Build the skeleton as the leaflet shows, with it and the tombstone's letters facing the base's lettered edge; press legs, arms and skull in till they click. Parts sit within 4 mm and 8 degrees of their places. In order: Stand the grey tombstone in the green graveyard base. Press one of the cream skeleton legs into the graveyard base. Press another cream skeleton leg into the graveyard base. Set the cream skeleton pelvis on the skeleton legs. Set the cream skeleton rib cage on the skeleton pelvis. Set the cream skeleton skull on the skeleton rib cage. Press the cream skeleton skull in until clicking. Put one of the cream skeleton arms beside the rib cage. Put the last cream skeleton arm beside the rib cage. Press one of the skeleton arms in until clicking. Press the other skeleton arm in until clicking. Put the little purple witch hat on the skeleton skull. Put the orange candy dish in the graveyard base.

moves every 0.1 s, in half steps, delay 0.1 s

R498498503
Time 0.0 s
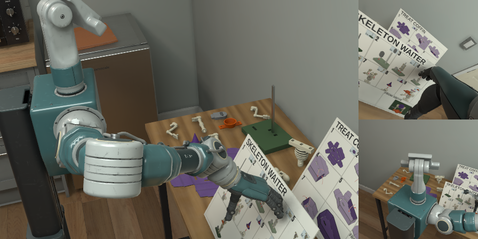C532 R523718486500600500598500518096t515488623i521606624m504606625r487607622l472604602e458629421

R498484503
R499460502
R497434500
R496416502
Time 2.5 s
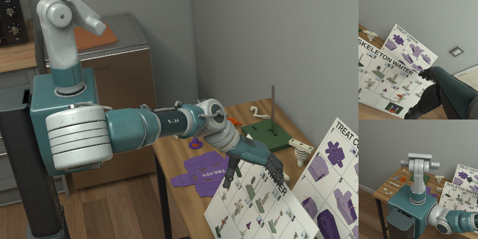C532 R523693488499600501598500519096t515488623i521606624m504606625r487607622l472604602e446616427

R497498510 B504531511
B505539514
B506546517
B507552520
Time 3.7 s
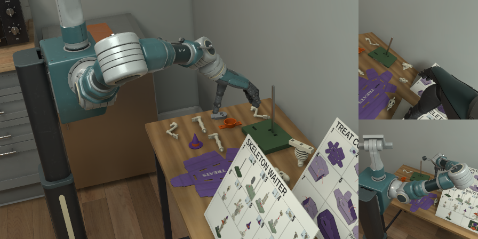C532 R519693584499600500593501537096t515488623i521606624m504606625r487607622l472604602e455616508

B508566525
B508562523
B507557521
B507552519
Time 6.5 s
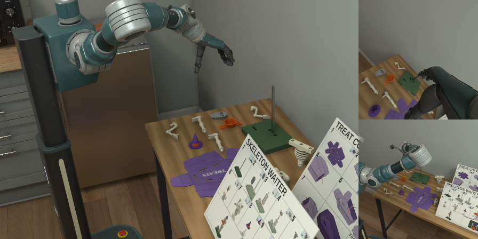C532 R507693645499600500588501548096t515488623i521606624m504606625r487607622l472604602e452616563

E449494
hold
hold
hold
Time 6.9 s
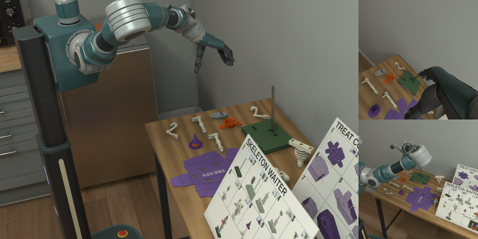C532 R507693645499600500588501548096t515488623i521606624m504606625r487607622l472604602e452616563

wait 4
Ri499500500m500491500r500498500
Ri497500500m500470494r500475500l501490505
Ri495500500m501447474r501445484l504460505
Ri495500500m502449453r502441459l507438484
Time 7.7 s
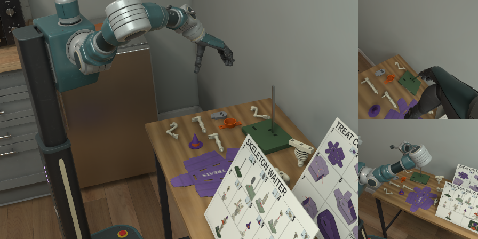C532 R507693645499600500588501548093t515488623i519606624m504585623r487591622l472599605e452616563

Rm502470457r502461446l506448457
Rr502487462l503475456
Rl500497472
Rm500499498r500500495l500500493
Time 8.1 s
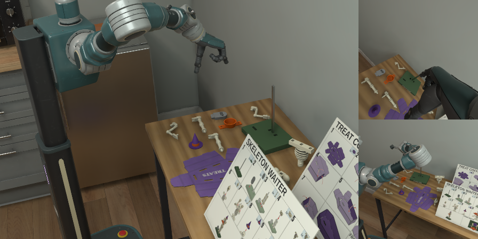C532 R507693645499600500588501548072t515488623i515605624m506544576r490540569l479538566e452616563

Rr500500498l501500498
Rl501500498
R502496502502500498500
R510492499507502495500
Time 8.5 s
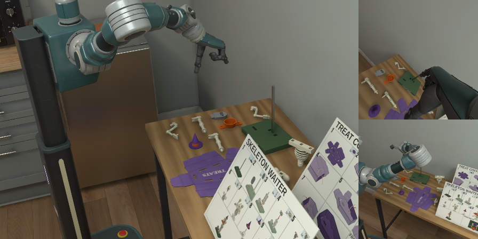C532 R507693645500600501588500548072t515488623i515605624m506543575r490540566l479539560e452616562

R522486497513506494500e493516481
R533480493517508492500e491520477
R545476490522510487500e490530471
R553472486528510484500e487540463
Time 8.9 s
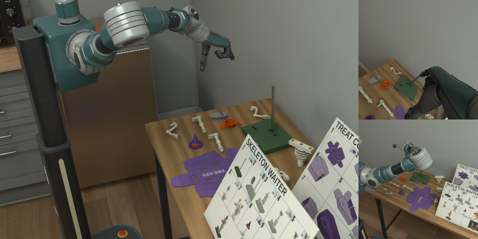C532 R515689644507599513590488542072t515488623i515605624m506543575r490540566l479539560e451620558

R558468484534510483500e486548462
R562468479536510483500e488558459
R563470477538508481500e492566461
R562472479540506480500e497574464
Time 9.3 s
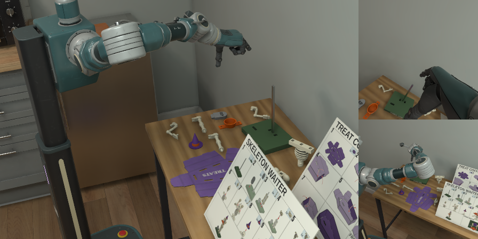C532 R529682641520591537590468530072t515488623i515605624m506543575r490540566l479539560e448632550

R558478484542502480500e502580469
R551486491542498482500e507586475
R543494502540492482500e514586484
R535502517538486483500
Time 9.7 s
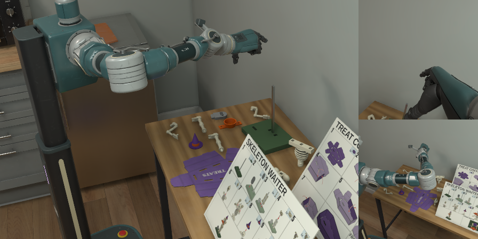C532 R541679640530572563584449519072t515488623i515605624m506543575r490540566l479539560e450649545

R523514535534478485500
R512522555529472488500
R498528573523466489500
R482534589517458490500
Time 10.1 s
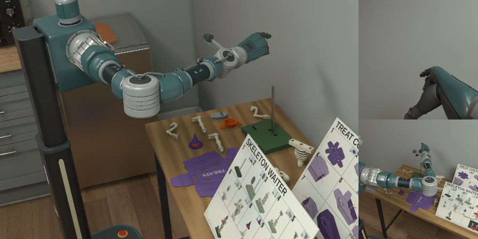C532 R544683651521553582574437522072t515488623i515605624m506543575r490540566l479539560e459667548

R466536604511450490500e564554552
R453544612503446492500e567536559
R439548612495444493500e566522563
R430554607485442494500e564512570
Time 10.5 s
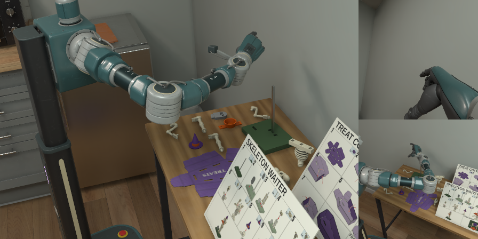C532 R534692675490550586557432546072t515488623i515605624m506543575r490540566l479539560e473676560

R427556595479442493500e561502572
R426558579471444492500e557488573
R434558560464448491500e551480572
R443556542460452489500e544468569
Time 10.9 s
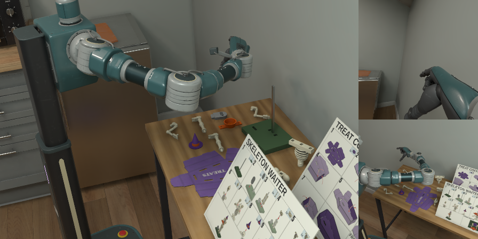C532 R518705691462567564527442577072t515488623i515605624m506543575r490540566l479539560e485675576

R455556525458456488500e538462565
R467550509456462488500e531458560
R479542497456470488500
R490534489458476488500
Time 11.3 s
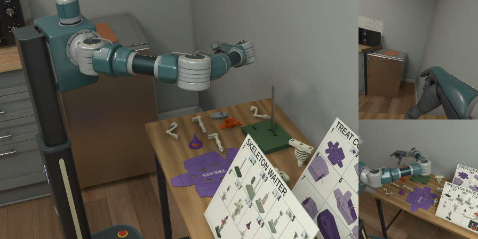C532 R510717692455585527499469595072t515488623i515605624m506543575r490540566l479539560e492666589

R498524484462480487500
R504518483466484489500
R506512483472490490500e509468533
R504508487480494491500
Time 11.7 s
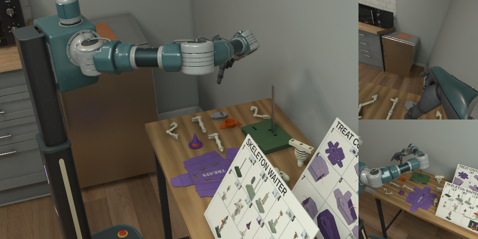C532 R512722688460592500486494599072t515488623i515605624m506543575r490540566l479539560e494659597

R503502492489496493500
R499500496493498497500
hold
hold
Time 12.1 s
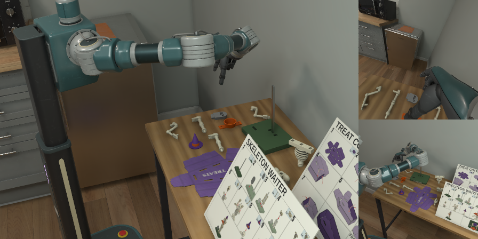C532 R513722686463593494484500599072t515488623i515605624m506543575r490540566l479539560e495657599

R496500501
hold
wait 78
R505522509501492504500t500505502i500489502
R515546520499482508500t500511502i500483502
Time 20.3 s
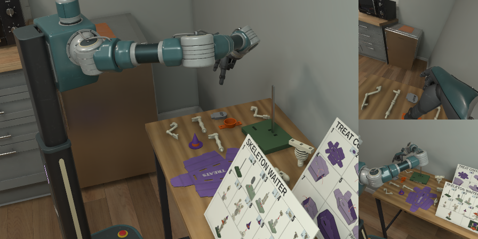C532 R513724686462592493482500598070t515489623i515603624m506543575r490540566l479539560e495658600

R524572529498476512500t500511501i500484501
R527586531498476514500t500512500i500489500
R523594519498486516500t500510500i500496500
R518594510497498519500t500511500i500495500
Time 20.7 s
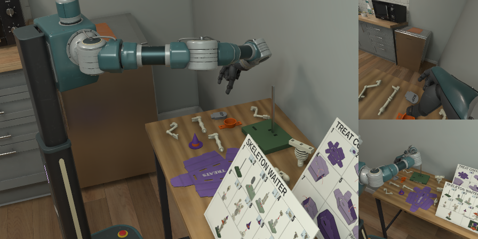C532 R519741692454587486467498595046t515504625i515586626m506543575r490540566l479539560e497673622

R511588509494510517500t500510500i501489499m500500499r500500499l500500499
R505580520494520513500t500499500i500499500r499500500
R499568522493522509500t500501500i500501500r499500500
R492556517495516507500r500500501
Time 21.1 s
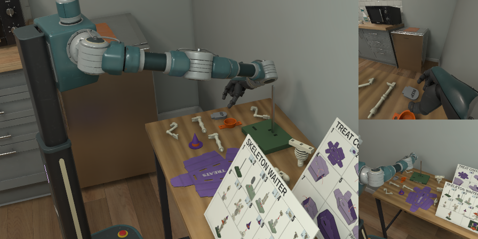C532 R520759695443581488478499598039t515509625i515582625m506543574r490540566l479539559e491690639

R487540510497510505500m500500501e459552570
R484526504e479524525
R488516498t500501500e502504486
R489508493500502498500l500500501e512496474
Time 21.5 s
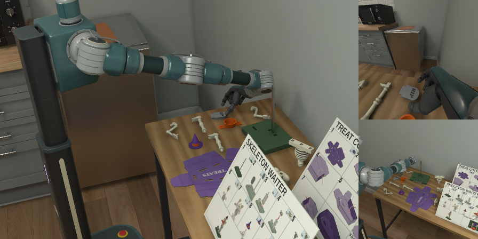C532 R518766697440580490483500598037t515511625i515582625m506543575r490540566l479539559e487697646

R490504497e505498481
Re501500494
hold
hold
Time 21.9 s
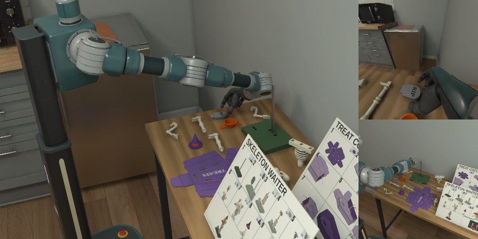C532 R518767697441580490483500599037t515511625i515582625m506543575r490540567l478539560e488696643

hold
hold
hold
R486504498
R475510497
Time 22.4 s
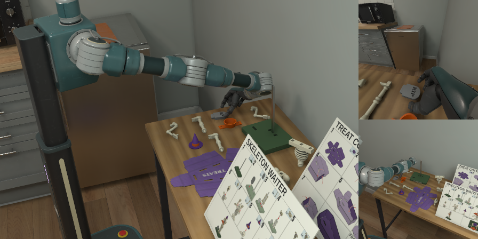C532 R517767697441580490483500599037t515511625i515582625m506543575r490540567l478539560e489696641

R473514498
R475514497
R478514499
R484512500
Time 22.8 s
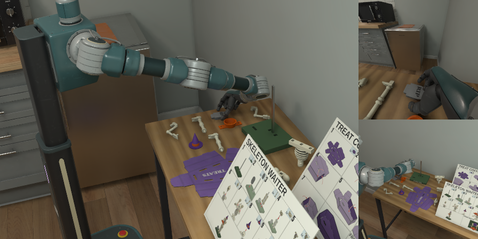C532 R513771696441580490483500599037t515511625i515582625m506543575r490540567l478539560e491695635

R490508499
hold
Rt499502500i500497500
Rt499504500i500495500
hold
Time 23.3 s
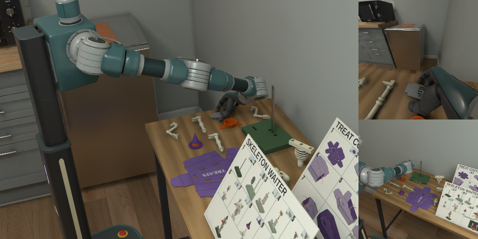C532 R512771696441580490483500599036t516511625i515580625m506543575r490540567l478539560e491695635

Ri500495500
Rt499504500i500495500
hold
Rt498504500i499495500
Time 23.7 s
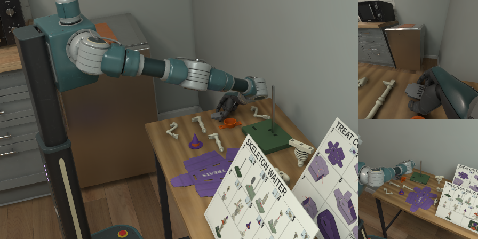C532 R512771696441580490483500599031t517513625i516576626m506543575r490540567l478539560e491695635

Rt498504500i499495500
Rt498505500i499495500
Rt499505500i500494500
Rt499506500i500493500
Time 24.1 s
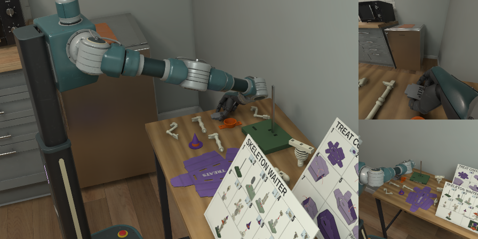C532 R512771696441580490483499599026t516517625i515572626m506543575r490540567l478539560e491695635

Rt499506499i500493499
Rt499502499i500497499
Rt499511498i501487497m500500498r500500498l500501499
R496502499t500522495i503477493m500500497r500500497l501500497
Rt501530491i504470489m500500497
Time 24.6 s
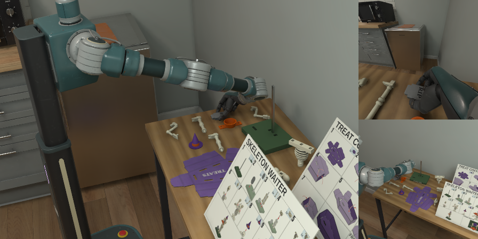C532 R512771696440580490483499599023t516519625i515569625m506543574r490540566l478539559e491695635

Rt501530491i504472490m500500497r500500497l501501497
Rm500500497r500500497l501501497
Rm500500497r500500497
Rm500500497r500500497l500500498
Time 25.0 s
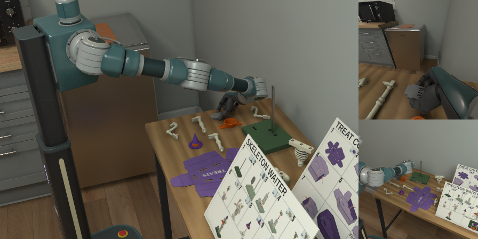C532 R512771696440580490483499599021t516520624i515568625m506544570r490540562l479540555e491696635

hold
Rm500500497r500501497l500500498
hold
R496498499m500500497r500501498l500501498
R498474498500500498500
R499452496503498493500t501526493i504475492m500501498r500501498
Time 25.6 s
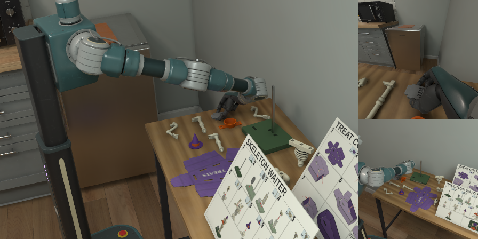C532 R512771696441580490483500599021t516520624i514569625m506544565r490541558l479540552e492694633

R506448487510498482500t501522494i504478493m500501498l500501499
R511462476514496474500t500514497i503485496
R514472472518496469500t500515497m500501499r499501499l500501499
R512478474520496467500t500514498i502486497r499502499
